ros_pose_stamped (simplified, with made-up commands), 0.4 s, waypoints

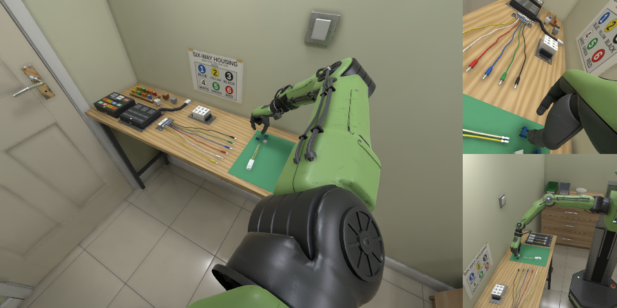R 374 -676 867, 0 0 -100, 100 -8 0, 15, tips 15 26 124, 15 68 126, 6 44 75, -10 40 66. Head -55 48. Camera 95 -65 1439, 38 -55 -74, -82 -57 0
pose: {position: {x: 0.3740, y: -0.6761, z: 0.8667}, orientation: {x: -0.734, y: -0.679, z: -0.001, w: 0.002}}
gripper: {position: 0.0152}
thumb: {thumb_x: 0.0147, thumb_y: 0.0259, thumb_z: 0.1245}
index: {index_x: 0.0153, index_y: 0.0682, index_z: 0.1256}
middle: {middle_x: 0.0064, middle_y: 0.0440, middle_z: 0.0746}
ring: {ring_x: -0.0098, ring_y: 0.0402, ring_z: 0.0661}
head: {pan: -0.961, tilt: 0.839}

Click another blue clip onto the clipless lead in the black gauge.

pose: {position: {x: 0.3732, y: -0.6756, z: 0.8426}, orientation: {x: -0.734, y: -0.679, z: -0.001, w: 0.002}}
gripper: {position: 0.0150}
thumb: {thumb_x: 0.0148, thumb_y: 0.0258, thumb_z: 0.1245}
index: {index_x: 0.0146, index_y: 0.0679, index_z: 0.1251}
middle: {middle_x: 0.0064, middle_y: 0.0439, middle_z: 0.0746}
ring: {ring_x: -0.0098, ring_y: 0.0401, ring_z: 0.0656}
